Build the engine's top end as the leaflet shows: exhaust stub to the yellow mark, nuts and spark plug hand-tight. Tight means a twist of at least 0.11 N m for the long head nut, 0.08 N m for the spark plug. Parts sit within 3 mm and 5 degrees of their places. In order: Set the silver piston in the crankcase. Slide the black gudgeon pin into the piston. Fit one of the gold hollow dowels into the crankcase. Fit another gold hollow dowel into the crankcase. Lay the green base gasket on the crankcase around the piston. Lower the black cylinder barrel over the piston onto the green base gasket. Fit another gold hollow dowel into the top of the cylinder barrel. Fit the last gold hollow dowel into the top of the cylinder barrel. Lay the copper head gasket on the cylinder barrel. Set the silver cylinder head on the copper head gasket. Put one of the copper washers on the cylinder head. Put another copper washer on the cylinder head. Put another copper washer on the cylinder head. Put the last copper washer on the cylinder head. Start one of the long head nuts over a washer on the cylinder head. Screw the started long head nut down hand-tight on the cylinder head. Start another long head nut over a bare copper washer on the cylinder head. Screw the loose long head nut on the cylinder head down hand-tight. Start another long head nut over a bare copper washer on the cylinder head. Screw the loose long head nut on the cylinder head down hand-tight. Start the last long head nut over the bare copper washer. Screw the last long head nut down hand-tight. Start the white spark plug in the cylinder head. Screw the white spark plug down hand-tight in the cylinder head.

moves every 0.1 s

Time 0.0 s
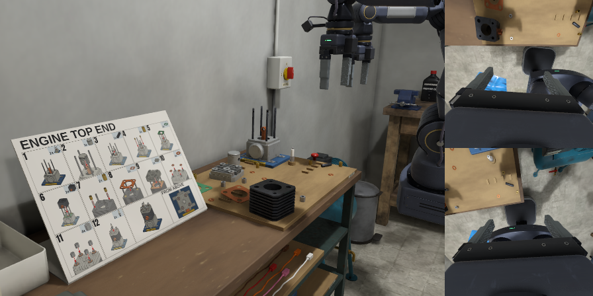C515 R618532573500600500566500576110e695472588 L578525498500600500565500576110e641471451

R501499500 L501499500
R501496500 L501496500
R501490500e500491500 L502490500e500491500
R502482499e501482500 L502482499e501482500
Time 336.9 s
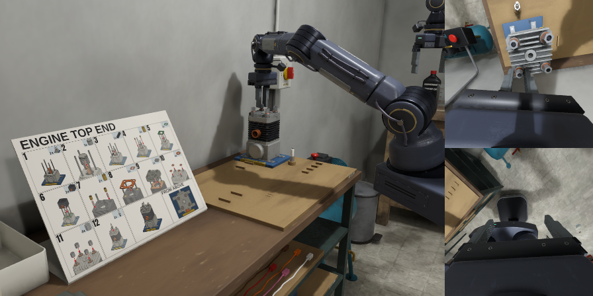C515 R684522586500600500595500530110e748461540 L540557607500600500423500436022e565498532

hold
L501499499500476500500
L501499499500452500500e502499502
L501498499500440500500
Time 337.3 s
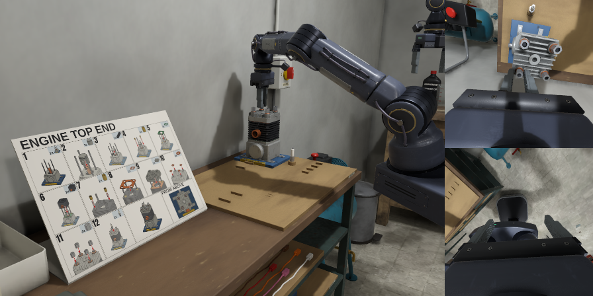C515 R684522586500600500595500530110e748461540 L540557607500600500457500410022e565498532

L501499499500439500500
L501499499500439501500
L501499499500438501500
L501499499501439500500
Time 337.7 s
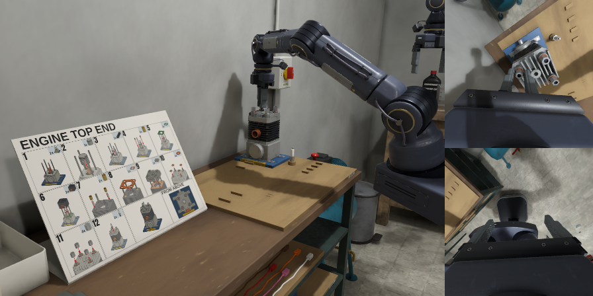C515 R684522586500600500595500530110e748461540 L540557607499600500541500409022e568495533

L501499499501439500500e504497502
L501499499500439500500
L501499500500438500500
L501498499500438500500
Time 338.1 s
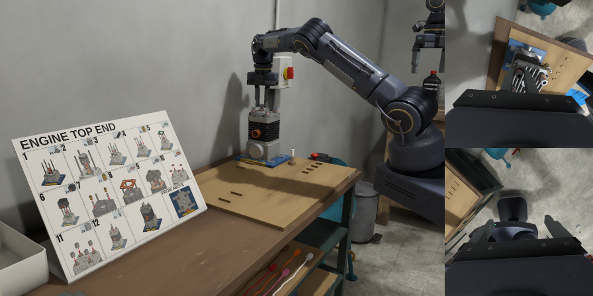C515 R684522586500600500595500530110e748461540 L540557607500600500596500473022e570494534

L501499499501439500500
L501499499501439500500
L501499499500439500500e504498503
L501499499500439500500
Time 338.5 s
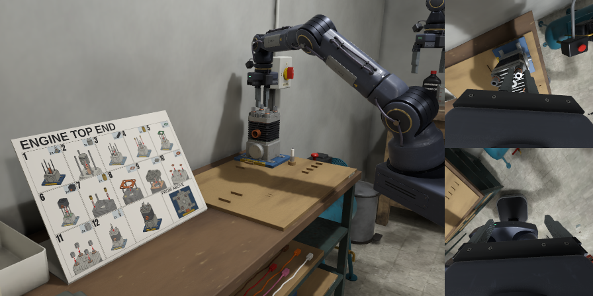C515 R684522586500600500595500530110e748461540 L540557607500600500583500556022e572491535

L501499499500438500500
L501499499500438500500
L501499499500439501500
L501499499500439501500
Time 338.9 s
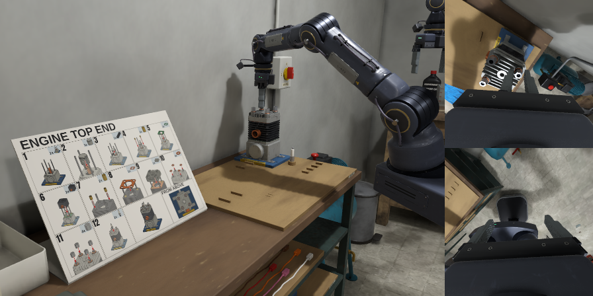C515 R684522586500600500595500530110e748461540 L540557607499600500511501599022e575490537

L501499499501439500500
L501499499501438500500e504498503
L501499499501439500500
L501499499500438500500
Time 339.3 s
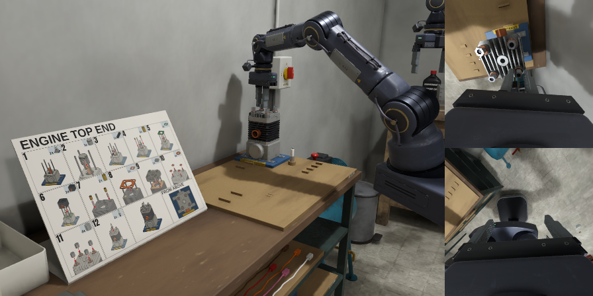C515 R684522586500600500595500530110e748461540 L540557607500600500431500572022e577488538

L501499499500442500478
L501499499500462500500
L501500499500485501500
hold
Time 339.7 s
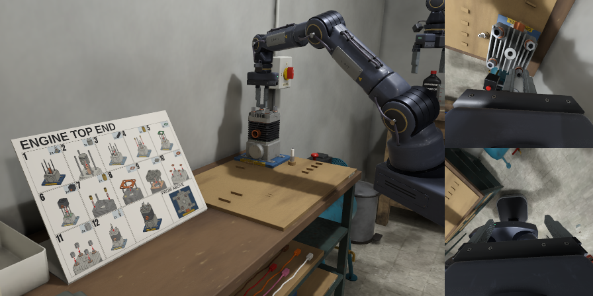C515 R684522586500600500595500530110e748461540 L540557607499600500406500535014e580487540

hold
hold
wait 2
L501499499500524500500
L501499499500548500500
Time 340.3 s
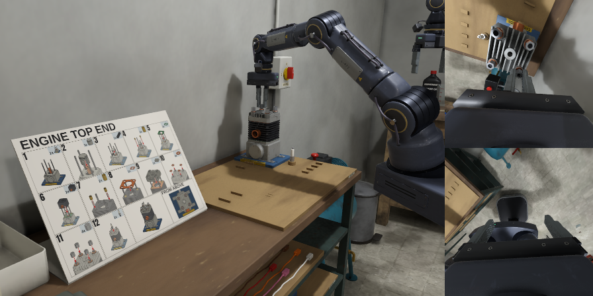C515 R684522586500600500595500530110e748461540 L540557607499600500411499545013e580487539

L501499499500560500500
L500499499500560500500
L500499499500561499500e490507496
L500499499499561500500
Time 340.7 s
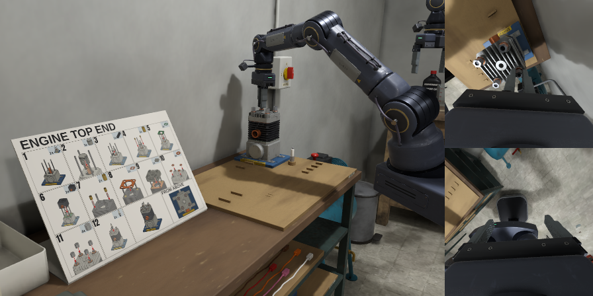C515 R684522586500600500595500530110e748461540 L541557607499600500474500597013e577489537

L500499500500561500500
L500499500500561500500
L500499500500560500500
L500499500500561500500
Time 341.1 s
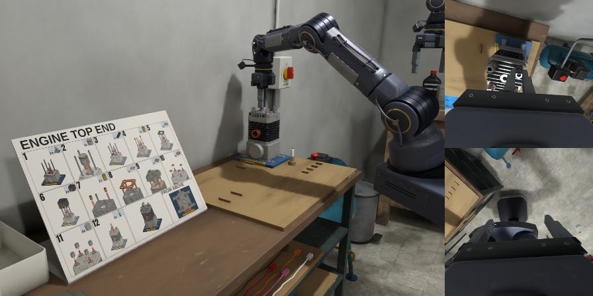C515 R684522586500600500595500530110e748461540 L540557607500600500557500582013e574490536

L500499500500560500500e491507497
L500499500500560500500
L501499500500560500500
L501499501500560500500
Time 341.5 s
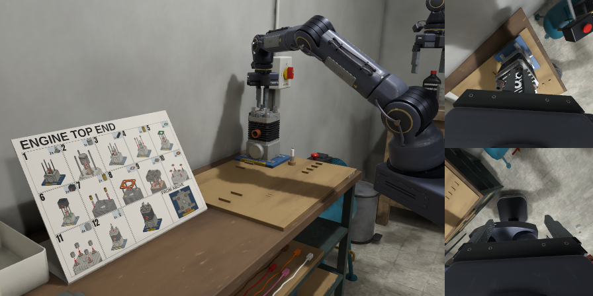C515 R684522586500600500595500530110e748461540 L540557606500600500599500512013e571492534

L501499501500561500500
L501499501500560500500
L501498501500561500500
L501498500500561500500e493508499
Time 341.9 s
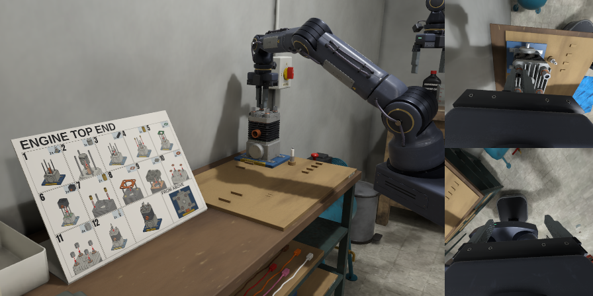C515 R684522586500600500595500530110e748461540 L540557606500600500573500432013e569494533

L501498500500561500500
L502498500500560500500
L502498500500561500500
L502498500499561500500
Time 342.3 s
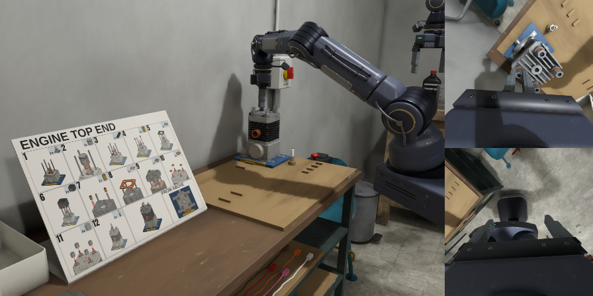C515 R684522586500600500595500530110e748461540 L540557607500600500496500400013e566497532

L502498500499560500500
L502498500500557500510e494508500
L502498500500537500509
hold
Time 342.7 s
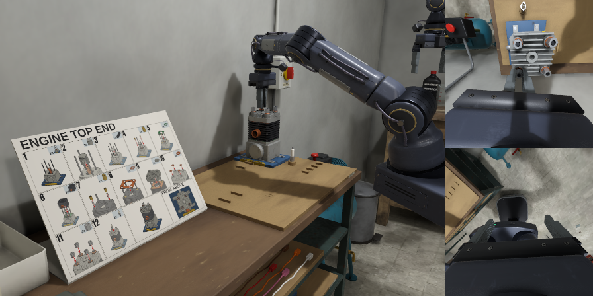C515 R684522586500600500595500530110e748461540 L540557607500600500430500429013e564499532

hold
hold
L500500498500500500500
hold
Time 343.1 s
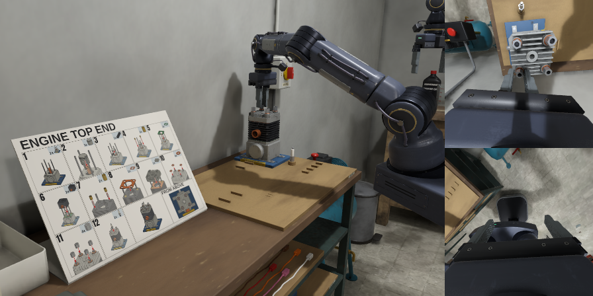C515 R684522586500600500595500530110e748461540 L540557607500600500429500430022e565499532

L501499499
hold
hold
hold
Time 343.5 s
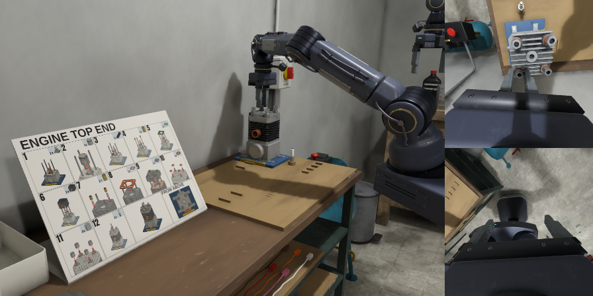C515 R684522586500600500595500530110e748461540 L540557607500600500428500430022e565499532

L501499499500476500500
L501499499500451500500
L501499499500439501500
L501499499500439501500
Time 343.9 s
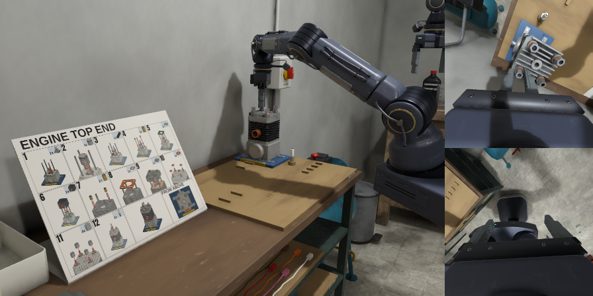C515 R684522586500600500595500530110e748461540 L540557607499600500486500401022e566497533

L501499499501438500500e503496501
L501499499501439500500
L501499499501439500500
L501499499500438500500
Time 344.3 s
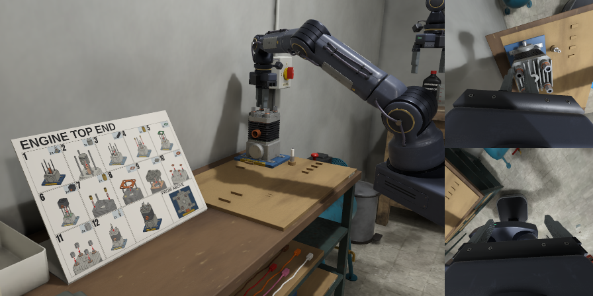C515 R684522586500600500595500530110e748461540 L540557607500600500566501425022e568495533

L501499499500437500500
L501499499500439500500
L501499499500438500500e504498503
L501498499500439500500
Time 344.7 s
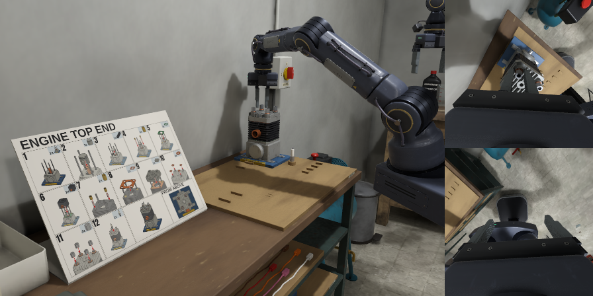C515 R684522586500600500595500530110e748461540 L540557607500600500600500503022e570493534

L501499499501438500500
L501499499501438501500
L501499499500439500500
L501499499500439500500
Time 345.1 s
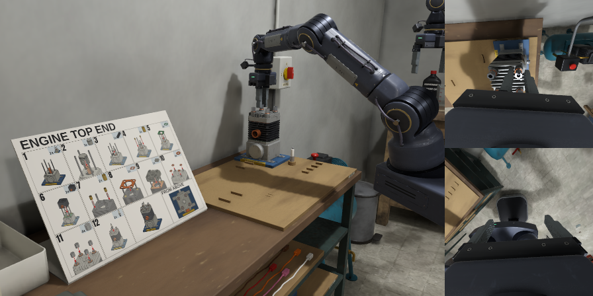C515 R684522586500600500595500530110e748461540 L540557607500600500562500579022e573491536

L501499499500440500500
L501499499500438500500e505498503
L501499499501439500500
L500500499501438500500
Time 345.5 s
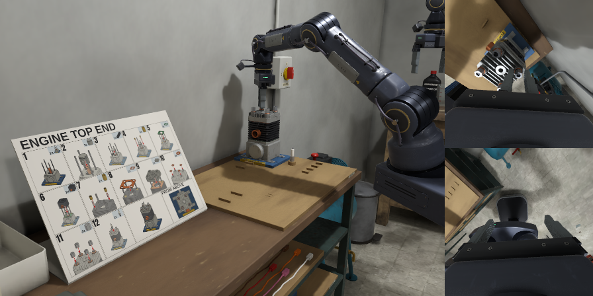C515 R684522586500600500595500530110e748461540 L540557607500600500480500598022e576489537

L501499499500439500500
L501498500500438500500
L501499499500439501500
L501499499501442501478
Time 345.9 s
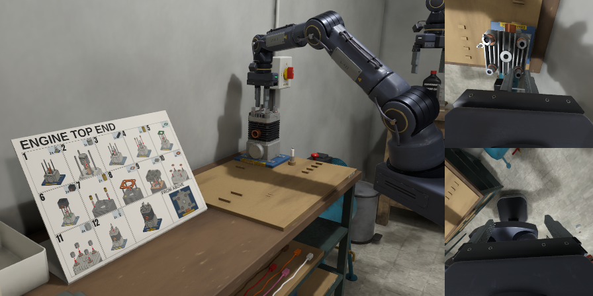C515 R684522586500600500595500530110e748461540 L540557607499600500412500548022e579488539

L501499499501463500500
L501499499500485500500
L501500499
hold
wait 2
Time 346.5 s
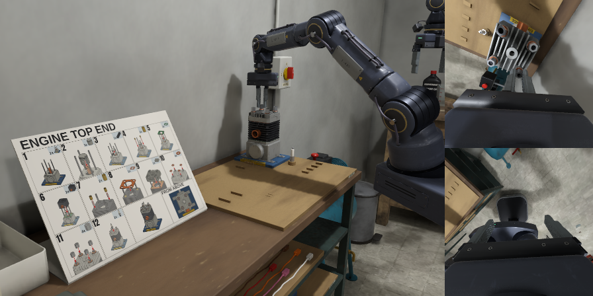C515 R684522586500600500595500530110e748461540 L540557607500600500404500527013e580487540

hold
L501500499500525500500e494503497
L501500499500549500500
L501500499500562500500
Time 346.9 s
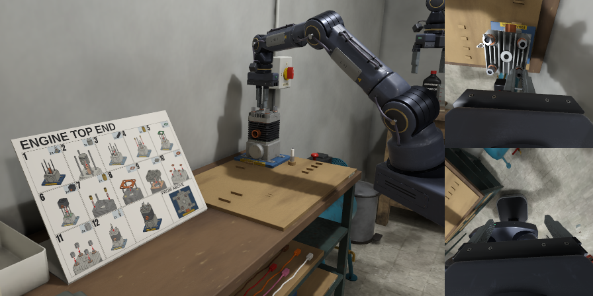C515 R684522586500600500595500530110e748461540 L540557607499600500424500565013e579488539

L501500499500562500500
L501500499500563500500
L500500499499564500500
L500500500499564500500
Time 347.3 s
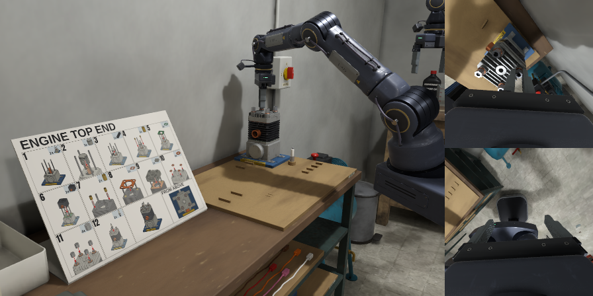C515 R684522586500600500595500530110e748461540 L540557607500600500503500600013e576489537

L500500500500563500500e491507497
L500499500500563500500
L500499500500562500500
L501499500500563500500
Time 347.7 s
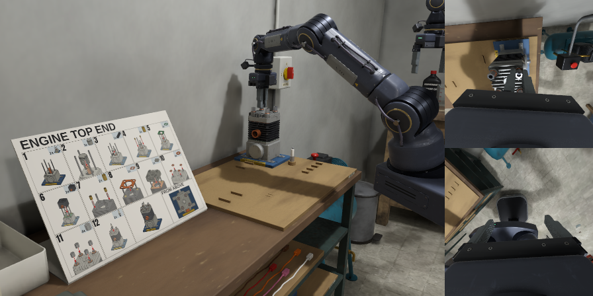C515 R684522586500600500595500530110e748461540 L540557607499600500579500562013e573491535

L501499500500564500500
L501499500499563500500e491509498
L501499500499563500500
L501499500500564500500
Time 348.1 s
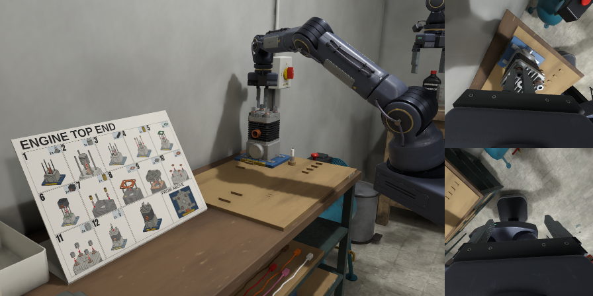C515 R684522586500600500595500530110e748461540 L540557606499600500598500478013e570493534

L501499500500564500500
L501499500500563500500
L501499500500564500500
L501499500500562500500
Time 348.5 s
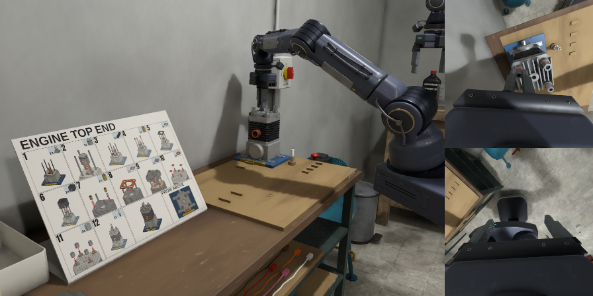C515 R684522586500600500595500530110e748461540 L540557607499600500544500410013e568495533

L501499500500562500500
L501499500499562500500e493509500
L502499500499562500500
L501499500500563500500
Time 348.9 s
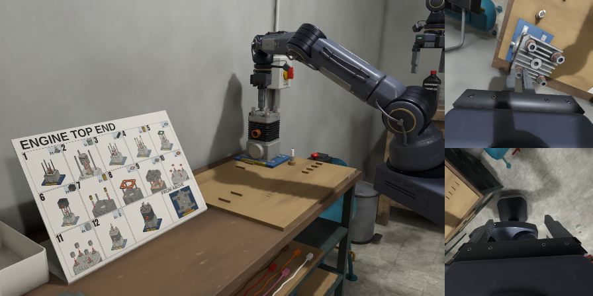C515 R684522586500600500595500530110e748461540 L540557607499600500458500409013e565498532

L501499500500559500510
L501499500500537500509
L501499500500515500500
hold
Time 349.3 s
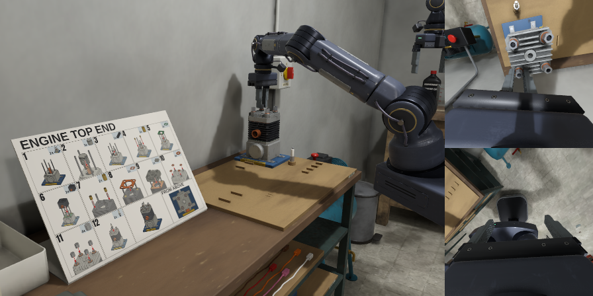C515 R684522586500600500595500530110e748461540 L540557607499600500422500437022e564499532

L501499499
hold
hold
hold
hold
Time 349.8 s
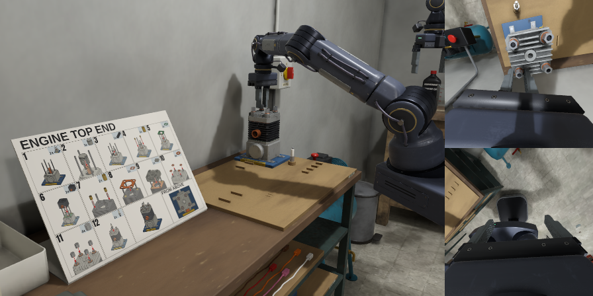C515 R684522586500600500595500530110e748461540 L540557607499600500423500437022e564499532

L501499499500476500500
L501499499500451500500
L501498499500439500500e504498503
L501499499501439500500
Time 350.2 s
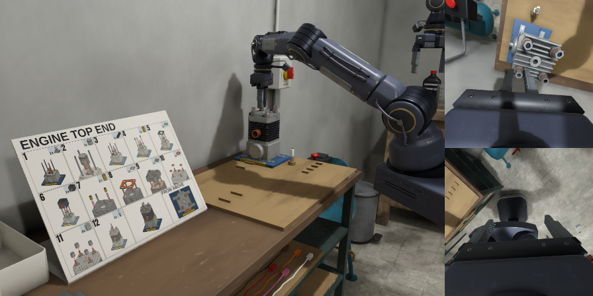C515 R684522586500600500595500530110e748461540 L540557607499600500467500406022e566497532

L501499499501439500500
L501499499500438500500
L501498500500439500500
L502499500501438500500
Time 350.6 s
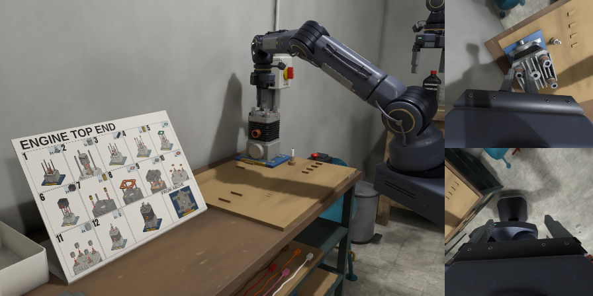C515 R684522586500600500595500530110e748461540 L540557607500600500550500413022e568495533

L501499499501437500500
L501499498500438500500e504497503
L501499499500438500500
L501499499500439500500
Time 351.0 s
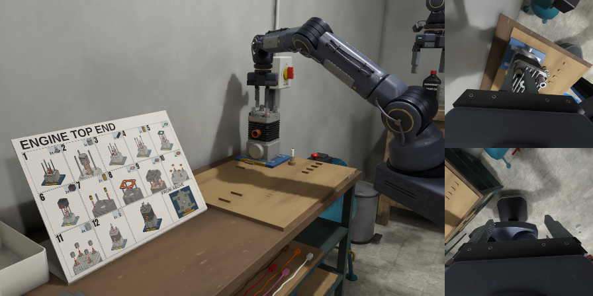C515 R684522586500600500595500530110e748461540 L540557607500600500599500483022e570493534

L501499499500439500500
L501499499500440500500
L501499499501438501500
L501499499501438501500e504497502
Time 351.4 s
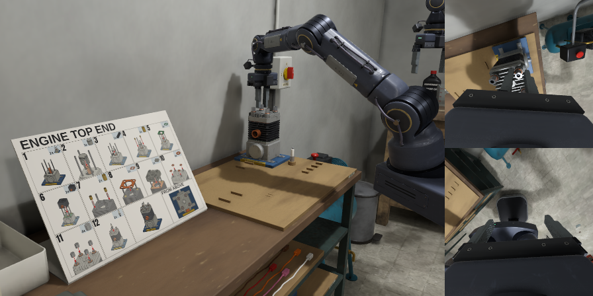C515 R684522586500600500595500530110e748461540 L540557607499600500577500564022e573491536

L501499499500438500500
L501499499500438500500
L501499499501439500500
L501499499501439500500
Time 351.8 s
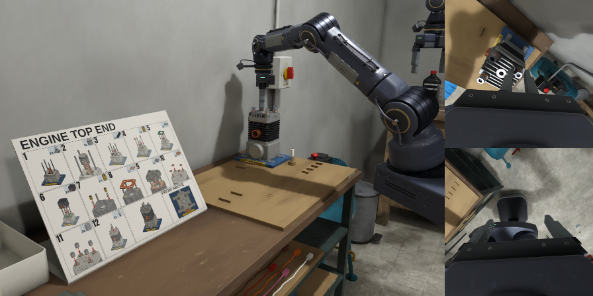C515 R684522586500600500595500530110e748461540 L540557607499600500499500600022e575489537

L500499499501439500500
L501499500500439500500
L501499499500439500500
L501499499500443500478e505499503
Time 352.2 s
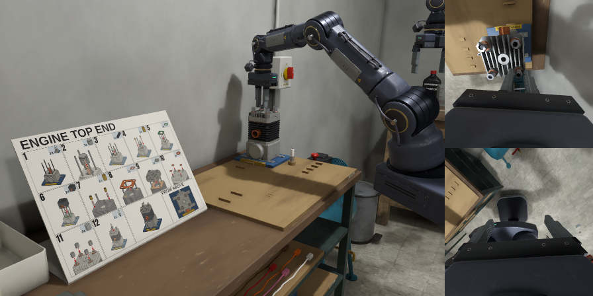C515 R684522586500600500595500530110e748461540 L540557607500600500423500564022e579488539

L501499498500463501500
L501500499500485500500
hold
hold
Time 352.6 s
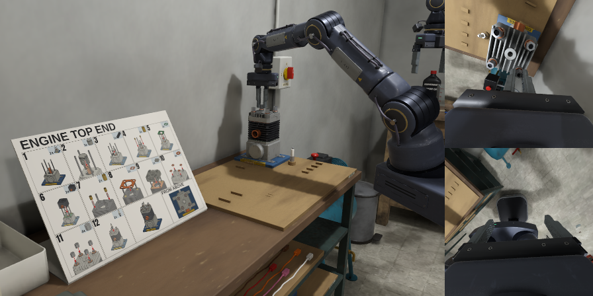C515 R684522586500600500595500530110e748461540 L540557607500600500406500535014e579488539

hold
hold
hold
L501500499500522500500
L501500499500545500500
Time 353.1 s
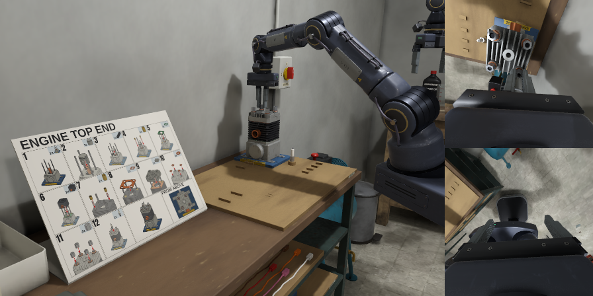C515 R684522586500600500595500530110e748461540 L540557607500600500415500553013e579488539

L501500499500556500500
L500500499500556500500
L500500499500556500500
L500500499500557500500
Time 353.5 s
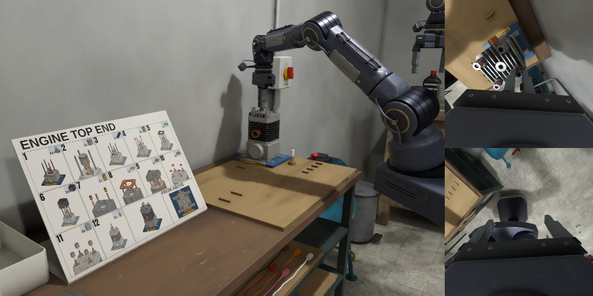C515 R684522586500600500595500530110e748461540 L541557607499600500479500598013e577489537

L500500500500556500500e491506497
L500500500500557500500
L500499500500556500500
L500499500500557500500
